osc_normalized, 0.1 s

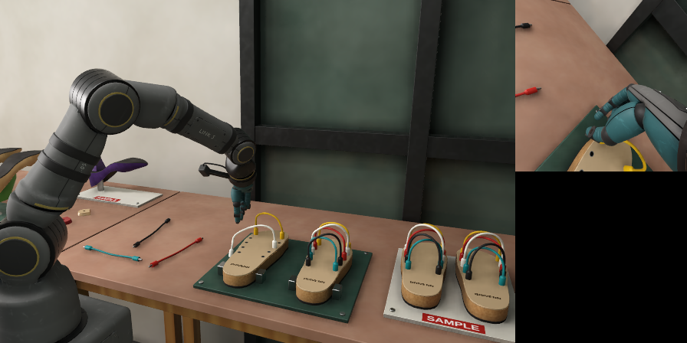R 506 -166 80, -11 5 -99, 98 15 -11, 7, tips 13 25 105, 13 53 105, 5 37 62. Base. Camera -371 -593 454, 89 38 -26, 39 -92 -1

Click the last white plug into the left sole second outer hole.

[-0.041, 0.008, -0.007, -0.025, 0.014, 0.049, 0.80, 0.000, 0.000, 0.000, 0.000, 0.000, 0.000, 0.000, 0.000, 0.000, 0.000, 0.000, 0.000]
